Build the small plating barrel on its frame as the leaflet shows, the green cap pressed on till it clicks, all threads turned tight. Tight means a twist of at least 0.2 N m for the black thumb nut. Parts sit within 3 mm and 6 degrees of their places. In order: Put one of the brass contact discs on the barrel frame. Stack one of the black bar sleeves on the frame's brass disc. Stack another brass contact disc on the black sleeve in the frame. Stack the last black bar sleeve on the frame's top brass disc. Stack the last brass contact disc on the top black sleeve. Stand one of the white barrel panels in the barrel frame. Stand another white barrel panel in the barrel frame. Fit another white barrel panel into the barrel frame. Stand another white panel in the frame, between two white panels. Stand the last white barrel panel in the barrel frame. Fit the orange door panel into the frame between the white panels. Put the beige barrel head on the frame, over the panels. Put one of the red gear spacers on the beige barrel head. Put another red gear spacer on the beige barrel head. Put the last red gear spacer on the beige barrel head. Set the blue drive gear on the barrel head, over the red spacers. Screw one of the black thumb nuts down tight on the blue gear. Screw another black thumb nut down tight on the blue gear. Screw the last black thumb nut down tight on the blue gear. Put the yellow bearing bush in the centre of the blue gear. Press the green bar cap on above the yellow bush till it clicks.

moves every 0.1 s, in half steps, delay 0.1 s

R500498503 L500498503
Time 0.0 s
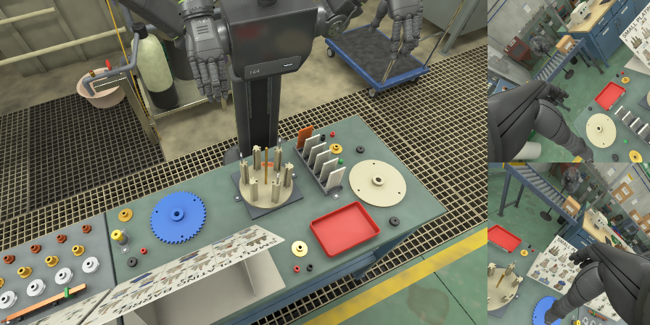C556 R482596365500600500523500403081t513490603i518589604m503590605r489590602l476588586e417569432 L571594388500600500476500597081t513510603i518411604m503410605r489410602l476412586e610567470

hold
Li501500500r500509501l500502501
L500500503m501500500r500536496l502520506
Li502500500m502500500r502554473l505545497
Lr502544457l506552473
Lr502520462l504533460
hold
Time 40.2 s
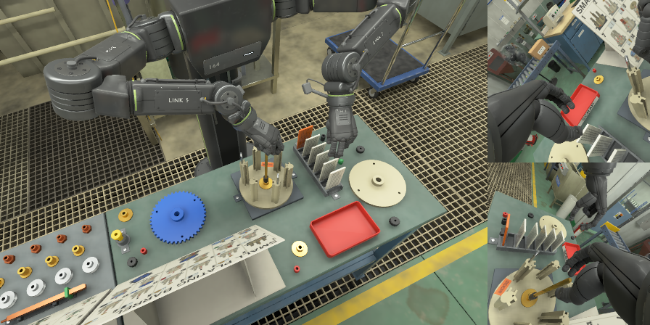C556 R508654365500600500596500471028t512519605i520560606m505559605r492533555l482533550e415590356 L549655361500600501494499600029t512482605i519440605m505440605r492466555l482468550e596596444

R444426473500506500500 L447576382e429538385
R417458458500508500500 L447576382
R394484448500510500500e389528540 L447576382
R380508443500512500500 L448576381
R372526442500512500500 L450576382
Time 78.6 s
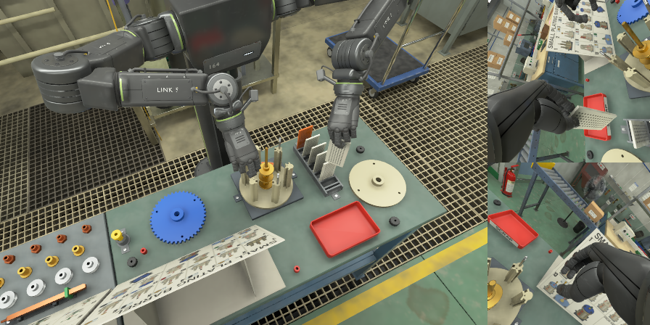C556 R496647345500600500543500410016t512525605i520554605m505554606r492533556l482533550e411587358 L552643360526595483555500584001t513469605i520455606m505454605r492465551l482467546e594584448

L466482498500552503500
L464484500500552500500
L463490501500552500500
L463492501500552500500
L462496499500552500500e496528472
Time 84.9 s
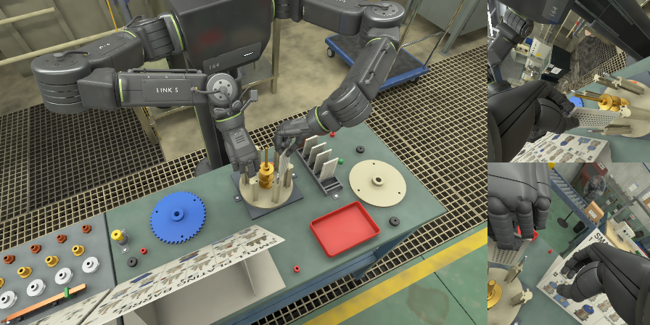C556 R495647345500600500543500410016t512525605i520554605m505554606r492533556l482533550e411587358 L519648356477593471585505447002t513469605i520456606m505454605r492465551l482467546e581605420

L500512503
hold
L500504503
hold
hold
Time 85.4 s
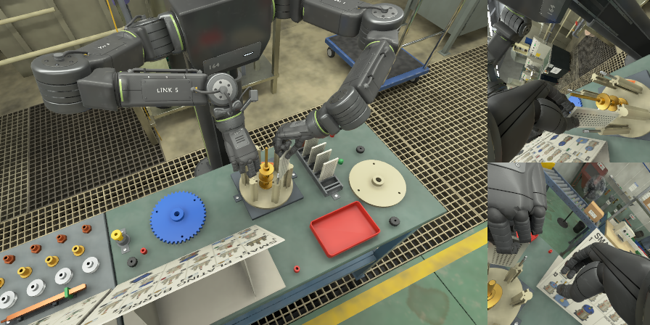C556 R495647345500600500543500410016t512525605i520554605m505554606r492533556l482533550e411587358 L519650356477593471585505447002t513469605i520456606m505454605r492465551l482467546e581606420

hold
L500510503
L500522503
L501538502
L501548502
L500562503e495526494
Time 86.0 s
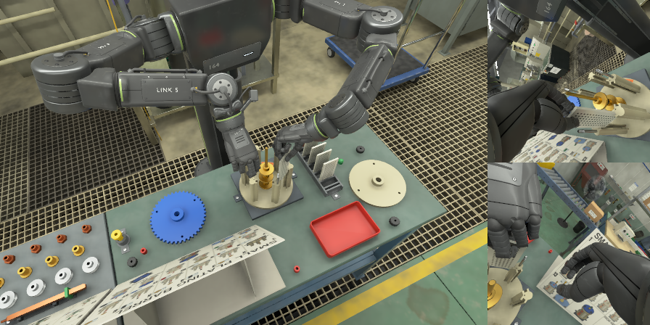C556 R495647345500600500543500410016t512525605i520554605m505554606r492533556l482533550e411587358 L519655356477593471585505447002t513469605i520456606m505454605r492465551l482467546e581609420

L500572503
L500582503
L500584503
L501572504
L501556504
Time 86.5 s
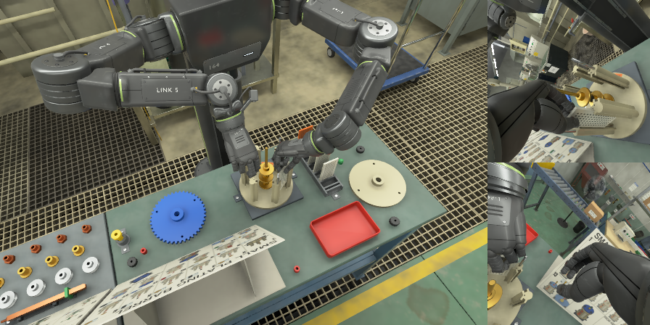C556 R495647345500600500543500410016t512525605i520554605m505554606r492533556l482533550e411587358 L519669356477593471585505447002t513469605i520456606m505454605r492465551l482467546e580615420

L501538504
L500524503
L500514503
Lt502495498i499503499
L500504503t501498500i500501500m500501500
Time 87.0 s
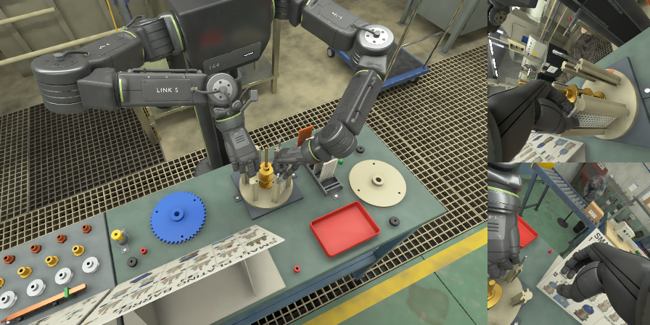C556 R495647345500600500543500410016t512525605i520554605m505554606r492533556l482533550e411587358 L519676356477593471585505447002t513469605i520456606m505454605r492465551l482467546e579620419

Lt500501500i500499500m500499500
Lt500501500i500499500m500498500
Lt500502500i500498500m500498500
Lt500502500i500497500m500497500
Lt500505500i500493500m500495500r500500501l500500501
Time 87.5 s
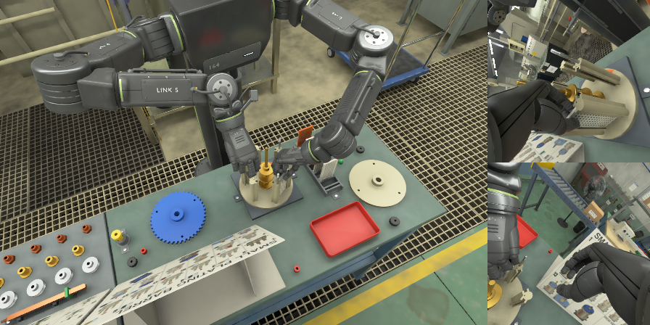C556 R495647345500600500543500410016t512525605i520554605m505554606r492533556l482533550e411587358 L519676356477593471585505447007t513471605i520453606m505451606r492465551l482467546e579620419

Lt500503499i500494499m500497499r500500502
Lr500501502l500501502
L500496503i500499500r500501502l500501502
L500482503r500500502l500500501e498486494
L500464503t500502500i500498500m500498500r500500502l500500501
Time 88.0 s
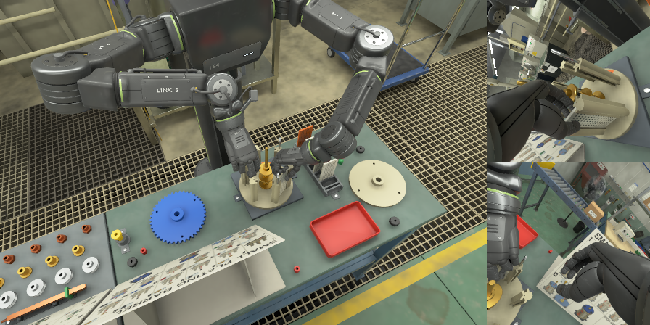C556 R495647345500600500543500410016t512525605i520554605m505554606r492533556l482533550e411587358 L519676356477593471585505447014t513474604i520447606m505448605r492466554l482468549e579620419

L504448505502490499500l501500501
L509440508503480498500t500501500
L522442516506468495500
L537450522508458497500
L552462528509454495500e546458556
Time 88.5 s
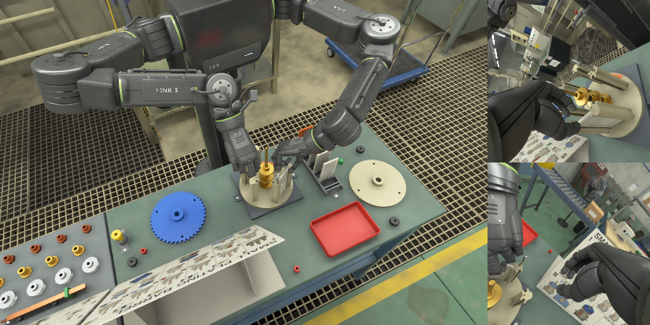C556 R495647345500600500543500410016t512525605i520554605m505554606r492533556l482533550e411587358 L521667357482594470590504457017t512476604i520446605m505446605r492466555l483468550e582614422

L560474532509450495500
L564484534510450497500
L565492536510450497500
L565496536512450499500
R502500503 L565502536512450499500e533478563
